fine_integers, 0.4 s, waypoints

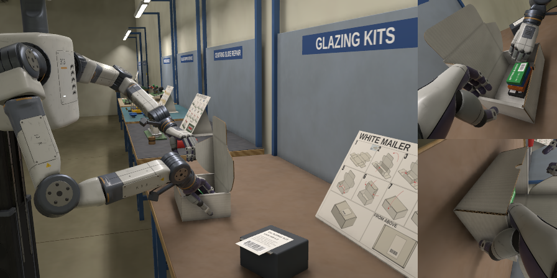R 544 -49 25, 61 2 -79, -14 99 -8, 4, tips 15 36 124, 21 54 125, 5 55 124, -12 54 121, -27 53 109. L 465 197 137, 17 -30 -94, -72 62 -33, 34, tips 15 -23 124, 21 -72 125, 4 -72 125, -12 -72 122, -28 -74 109. Base. Camera 522 -1240 480, 2 98 -18, 100 -3 -3
54374,-4914,2506,-2068,24771,-432,378,1454,3556,12381,2133,5416,12450,451,5452,12387,-1220,5423,12124,-2720,5266,10869,46510,19710,13670,-12487,27931,-5433,3359,1517,-2349,12382,2104,-7188,12493,424,-7227,12508,-1219,-7207,12178,-2753,-7448,10932,0,0,0

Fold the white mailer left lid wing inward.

54273,-4774,1458,-2135,24926,-431,40,1842,6206,11200,1998,4108,11926,473,4971,12161,-1195,5237,12053,-2705,5281,10838,46139,18981,12912,-9290,27560,-2860,3513,1517,-2154,12474,2104,-7194,12572,421,-7187,12493,-1222,-7194,12181,-2745,-7428,10932,0,-4,-3
